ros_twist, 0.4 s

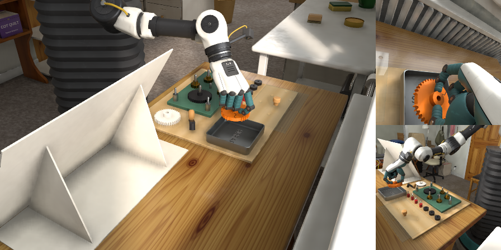R 450 -654 75, -1 1 -100, 43 -90 -1, 8, tips 16 30 107, 25 63 108, 6 45 62, -10 43 56, -22 42 51. Base. Camera 305 -1421 550, 3 83 -56, 100 -3 1

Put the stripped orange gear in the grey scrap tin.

twist: {linear: {x: 0.005, y: -0.022, z: -0.051}, angular: {x: 0.00, y: 0.00, z: 0.00}}
gripper: {position: 0.000}
thumb: {thumb_x: 0.002, thumb_y: 0.001, thumb_z: -0.001}
index: {index_x: 0.000, index_y: 0.000, index_z: 0.000}
middle: {middle_x: 0.000, middle_y: 0.000, middle_z: 0.000}
ring: {ring_x: 0.000, ring_y: 0.000, ring_z: 0.000}
little: {little_x: 0.000, little_y: 0.000, little_z: 0.000}
cmd_vel: {linear: {x: 0.000, y: 0.000}, angular: {z: 0.000}}
